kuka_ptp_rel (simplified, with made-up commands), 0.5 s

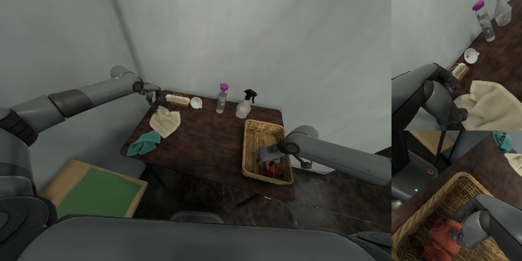R joints 15 89 -45 126 83 -54 -43, 388 -328 761, -6 -35 -94, 14 93 -35, 6, tips 17 37 122, 25 60 124, 6 61 124, -13 57 121. L joints 58 67 -65 92 81 -44 6, 675 246 879, -1 -1 -100, -85 53 0, 41, tips 17 -18 124, 26 -76 125, 6 -76 125, -15 -76 121. Torso joints 611. Base. Head 3 53. Camera 124 4 1357, 60 3 -80, 5 -100 0

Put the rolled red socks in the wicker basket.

R: PTP_REL {A1 -4.61, A2 6.19, A3 6.14, A4 -3.38, A5 23.79, A6 6.89, A7 -18.94}
R: GRIP(0.0)
R: SET_thumb({thumb_x 0.3, thumb_y 1.5, thumb_z 0.2})
R: SET_index({index_x 0.0, index_y -1.0, index_z 0.5})
R: SET_middle({middle_x 0.0, middle_y -1.3, middle_z -0.3})
R: SET_ring({ring_x 0.3, ring_y -1.0, ring_z -0.5})
L: PTP_REL {A1 0.00, A2 -0.01, A3 0.01, A4 -0.05, A5 0.04, A6 0.00, A7 -0.05}
L: GRIP(41.7)
